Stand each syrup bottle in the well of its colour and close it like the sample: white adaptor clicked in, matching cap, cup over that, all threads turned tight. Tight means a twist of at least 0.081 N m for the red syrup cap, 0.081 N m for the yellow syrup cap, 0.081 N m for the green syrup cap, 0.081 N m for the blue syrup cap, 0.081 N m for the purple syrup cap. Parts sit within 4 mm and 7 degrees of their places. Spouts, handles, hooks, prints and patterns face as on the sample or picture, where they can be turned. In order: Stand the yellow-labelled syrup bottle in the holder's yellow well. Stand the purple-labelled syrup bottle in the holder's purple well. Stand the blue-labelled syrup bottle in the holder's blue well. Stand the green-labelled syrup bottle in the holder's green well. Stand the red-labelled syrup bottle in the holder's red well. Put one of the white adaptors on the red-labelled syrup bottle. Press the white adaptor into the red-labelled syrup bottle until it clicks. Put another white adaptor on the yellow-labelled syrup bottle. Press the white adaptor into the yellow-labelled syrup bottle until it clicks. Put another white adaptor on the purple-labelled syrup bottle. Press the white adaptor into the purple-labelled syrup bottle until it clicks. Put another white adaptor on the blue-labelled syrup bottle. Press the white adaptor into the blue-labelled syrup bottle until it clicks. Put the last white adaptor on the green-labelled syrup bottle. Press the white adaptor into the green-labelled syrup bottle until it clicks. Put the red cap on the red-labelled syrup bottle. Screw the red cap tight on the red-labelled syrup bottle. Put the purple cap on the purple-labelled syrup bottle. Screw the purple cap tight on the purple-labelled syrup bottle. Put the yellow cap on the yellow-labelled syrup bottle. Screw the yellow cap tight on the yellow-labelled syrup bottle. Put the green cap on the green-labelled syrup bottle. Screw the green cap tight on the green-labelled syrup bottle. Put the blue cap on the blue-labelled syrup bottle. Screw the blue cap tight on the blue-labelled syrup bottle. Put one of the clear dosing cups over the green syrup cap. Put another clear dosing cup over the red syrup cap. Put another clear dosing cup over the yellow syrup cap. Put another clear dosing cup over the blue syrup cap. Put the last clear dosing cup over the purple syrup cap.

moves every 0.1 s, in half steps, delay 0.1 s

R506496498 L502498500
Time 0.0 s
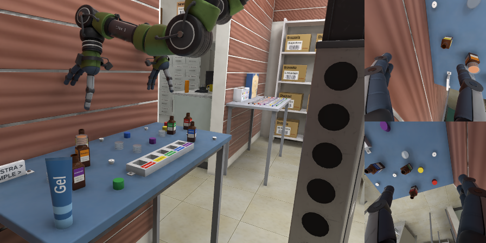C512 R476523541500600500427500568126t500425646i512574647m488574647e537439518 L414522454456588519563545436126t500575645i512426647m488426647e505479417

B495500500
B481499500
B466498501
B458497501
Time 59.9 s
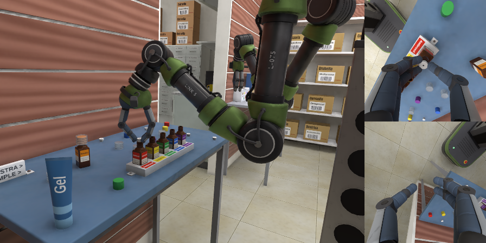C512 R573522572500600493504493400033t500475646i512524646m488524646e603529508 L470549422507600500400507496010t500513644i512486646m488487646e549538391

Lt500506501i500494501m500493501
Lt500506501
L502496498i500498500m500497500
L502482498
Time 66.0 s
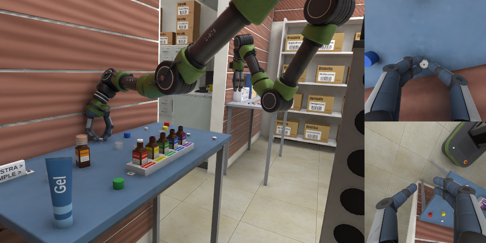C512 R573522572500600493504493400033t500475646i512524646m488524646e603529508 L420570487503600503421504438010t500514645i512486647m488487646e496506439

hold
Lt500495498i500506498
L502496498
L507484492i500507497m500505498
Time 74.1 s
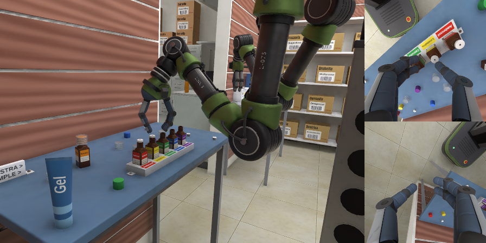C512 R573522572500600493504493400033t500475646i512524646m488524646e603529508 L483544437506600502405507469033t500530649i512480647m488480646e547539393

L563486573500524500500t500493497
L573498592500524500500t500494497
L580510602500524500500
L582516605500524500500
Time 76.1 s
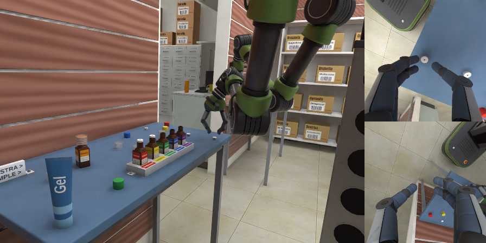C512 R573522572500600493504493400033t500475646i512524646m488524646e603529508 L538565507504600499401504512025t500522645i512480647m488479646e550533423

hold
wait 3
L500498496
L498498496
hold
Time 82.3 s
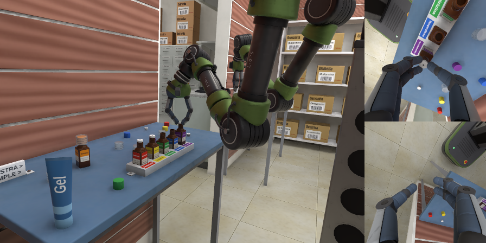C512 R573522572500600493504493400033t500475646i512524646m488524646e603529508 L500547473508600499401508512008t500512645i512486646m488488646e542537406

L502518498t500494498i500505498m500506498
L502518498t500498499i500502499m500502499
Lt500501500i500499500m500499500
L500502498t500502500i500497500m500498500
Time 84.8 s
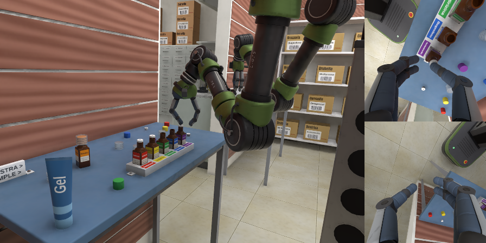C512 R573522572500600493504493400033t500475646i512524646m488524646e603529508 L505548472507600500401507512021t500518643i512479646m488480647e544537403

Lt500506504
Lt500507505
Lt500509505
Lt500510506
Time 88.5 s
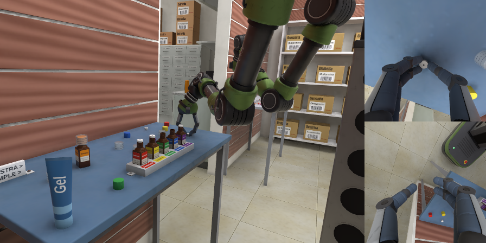C512 R573522572500600493504493400033t500475646i512524646m488524646e603529508 L509570519504600499401505511009t500513645i512486646m488487646e541528433

Lt500494498i500504499m500505498
L500496498t500491496i500506497m500508497
L500484496
L499466492t500491496i500507497
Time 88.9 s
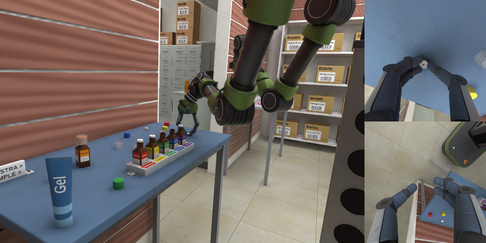C512 R573522572500600493504493400033t500475646i512524646m488524646e603529508 L509570519504600499401505511008t500512645i512487646m488488646e541528433

L494444473t500492497
L488430453500500498500
L480426426
L473432406
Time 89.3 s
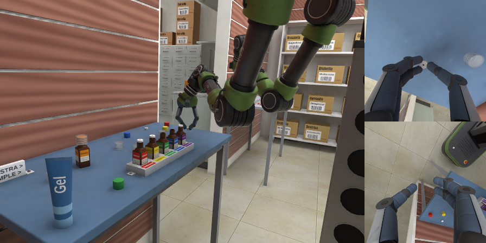C512 R573522572500600493504493400033t500475646i512524646m488524646e603529508 L508561514505600500401505511008t500512645i512487646m488488646e541529432

L468440389
L467448383
L467452381498500498500
L467454381
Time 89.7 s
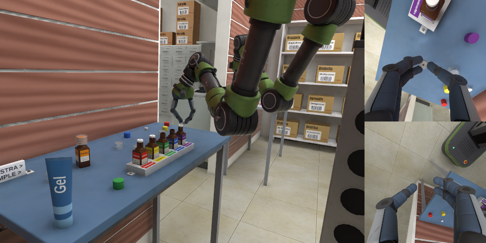C512 R573522572500600493504493400033t500475646i512524646m488524646e603529508 L503550496505600500401505511008t500512645i512487646m488488646e540533422

L467454381
L467456381
L468466387
L472478398498502498500
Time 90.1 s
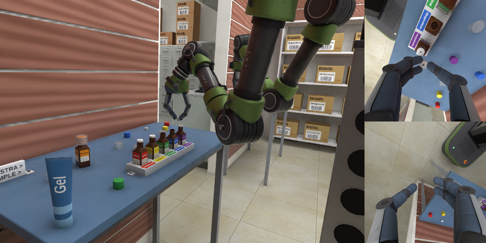C512 R573522572500600493504493400033t500475646i512524646m488524646e603529508 L497543476506600500401506511008t500512645i512487646m488488646e540536411

L476500416
L483518437
L489530459
L496530480
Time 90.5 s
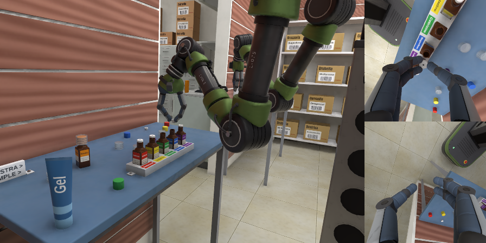C512 R573522572500600493504493400033t500475646i512524646m488524646e603529508 L493543462508600499401508512008t500512645i512487646m488488646e542538402

L499520492
L500510496
hold
hold
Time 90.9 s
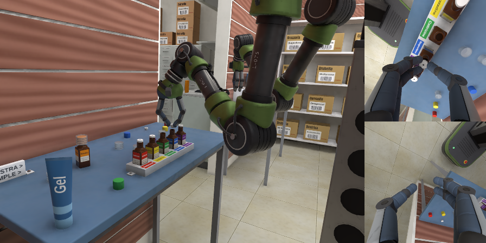C512 R573522572500600493504493400033t500475646i512524646m488524646e603529508 L492546460508600499401508512008t500512645i512487646m488488646e544538399

hold
L500504500
L500512500
L500518500
L500522498
L500524498
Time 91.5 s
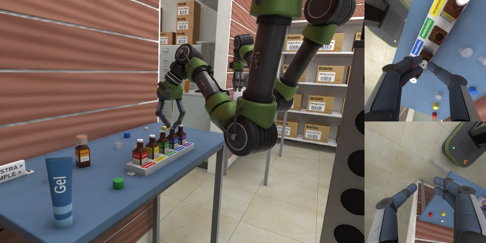C512 R573522572500600493504493400033t500475646i512524646m488524646e603529508 L492548460507600499401507512008t500512645i512487646m488488646e545538398

L500528498
L500528498
L502522498
L502504496
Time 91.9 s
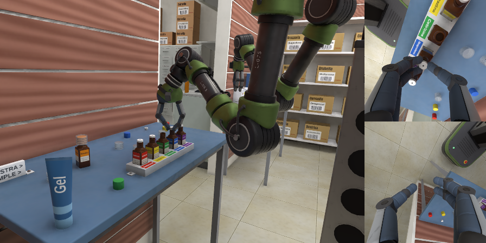C512 R573522572500600493504493400033t500475646i512524646m488524646e603529508 L492550461507600499401507512007t500511644i512487645m488488646e545538397

L502490496
L500482496
L502480496
hold
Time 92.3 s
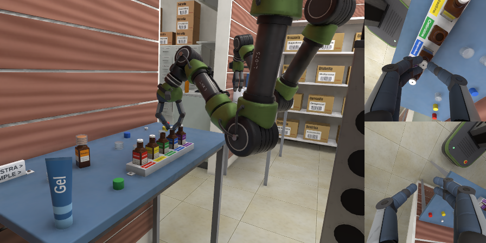C512 R573523572500600493504493400033t500475646i512524646m488524646e603529508 L492549460508600499401508512008t500512645i512487646m488488646e545538398

L502490498
hold
hold
hold
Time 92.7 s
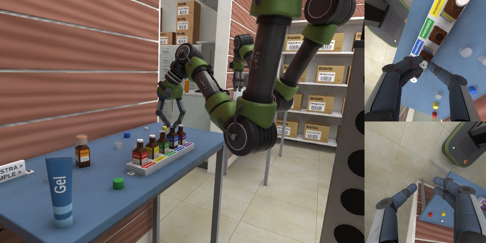C512 R573522572500600493504493400033t500475646i512524646m488524646e603529508 L492547460507600499401507512008t500512645i512487646m488488646e544538398

L500510498
L502518498t500493497i500505498m500505498
L502518496t500498499i500502499m500502499
Lt500501500i500499500m500499500
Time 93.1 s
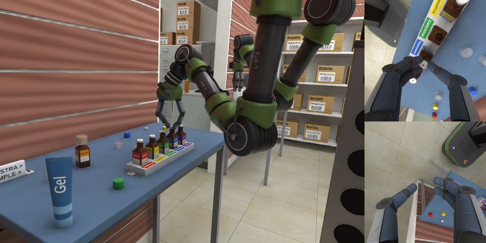C512 R573522572500600493504493400033t500475646i512524646m488524646e603529508 L492549460507600499401508512008t500512645i512487646m488488646e545538398

Lt500502500i500498500m500498500
Lt500503500i500496500m500497500
Lt500504500i500495500m500495500
Lt500507501i500493501m500493501
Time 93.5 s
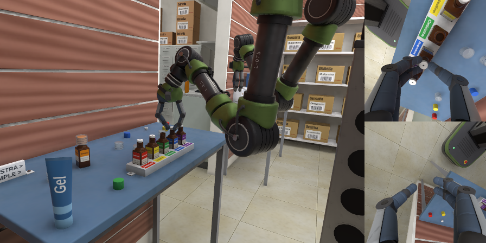C512 R573522572500600493504493400033t500475646i512524646m488524646e603529508 L492549460507600499401507512012t500514645i512485646m488486646e545538397

Li500496501
Lm500497500
Lm500499500
L500498500
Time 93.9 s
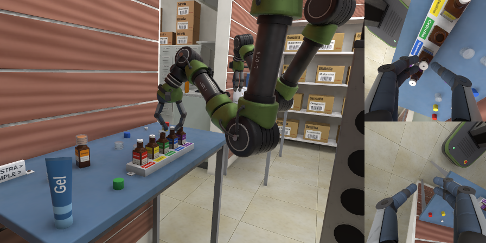C512 R573522572500600493504493400033t500475646i512524646m488524646e603529508 L492550460507600499401507512024t500521646i512479647m488480647e545538397

L500484500
L502470498
L512466497
L524472496
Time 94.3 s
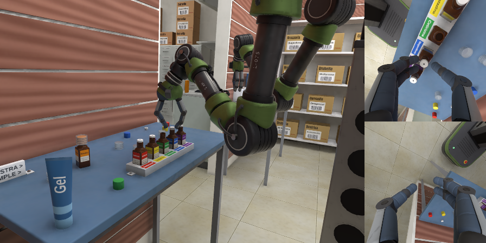C512 R573522572500600493504493400033t500475646i512524646m488524646e603529508 L492547460507600499401507512024t500521646i512479647m488480647e545538398

L533484494
L533496494
L522506496
L512512497
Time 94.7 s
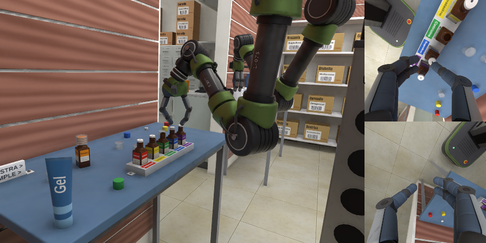C512 R573522572500600493504493400033t500475646i512524646m488524646e603529508 L497544460507600499401507512024t500521646i512479647m488480647e545538398

L504520496
L502528498
L502532498500500498500
L502538498500500496500t500502501
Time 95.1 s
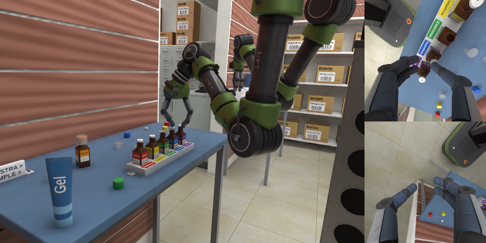C512 R573522572500600493504493400033t500475646i512524646m488524646e603529508 L498546460506600499401506512022t500519644i512479647m488480647e546538396

L502536498t500504502
Lt500505503
hold
Lt500508505
Lt500509505
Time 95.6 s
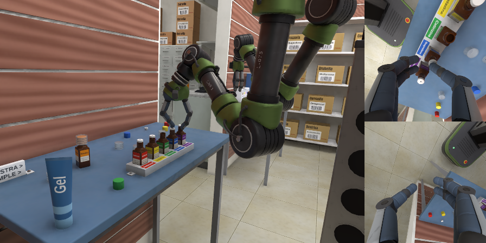C512 R573522572500600493504493400033t500475646i512524646m488524646e603529508 L497548460505600500401505512020t500516643i512479647m488480647e547538395

Lt500510505
Lt500511506
Lt500512506
Lt500513506
Lt500514506
Lt500515506
hold
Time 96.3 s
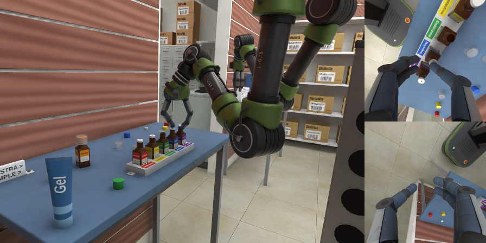C512 R574522572500600493504493400033t500475646i512524646m488524646e603529508 L498547460505600500401505512021t500518645i512479647m488480647e547538395

Lt500516505
L504530498t500516505
L500512498t500517505
L496494500498500494500t500518505
L489482507498504496500t500517504
L485478519500508498500
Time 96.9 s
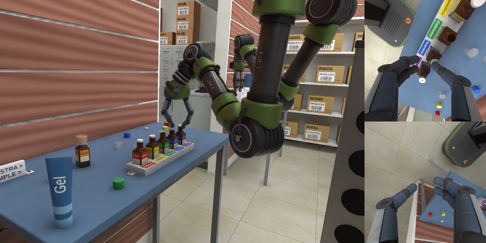C512 R574522572500600493504493400033t500475646i512524646m488524646e603529508 L498546460506600500401506512026t500522647i512479647m488480647e546538396

L477484542500512498500t500503499
L467492566500516500500t500490497
L455506591500518500500t500487496
L447514610502518500500
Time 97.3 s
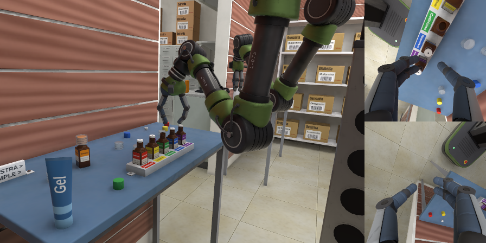C512 R573522572500600493504493400033t500475646i512524646m488524646e603529508 L494544466507600499402507518036t500533648i512479647m488480647e542538403

L441520620502518502500
L441522622502518502500
L441524622502518502500t500499500
L441524622502516502500
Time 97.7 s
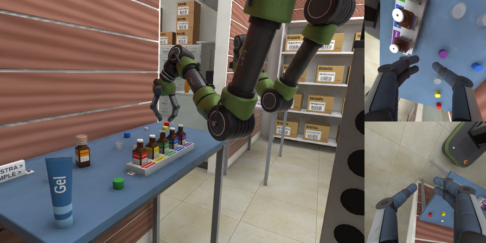C512 R573522572500600493504493400033t500475646i512524646m488524646e603529508 L484547486506600498404507528026t500523646i512479647m488480647e534534417

L439524622504516502500
L438524624504518502500
L438524624504518502500
L441524622502518502500
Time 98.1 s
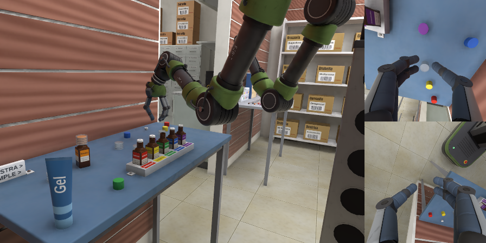C512 R573522572500600493504493400033t500475646i512524646m488524646e603529508 L474552507506600497408506538025t500522646i512479647m488480647e526526432

L443526620502518502500
L443530614504518502500
L450538599504518502500
L462542577504516502500
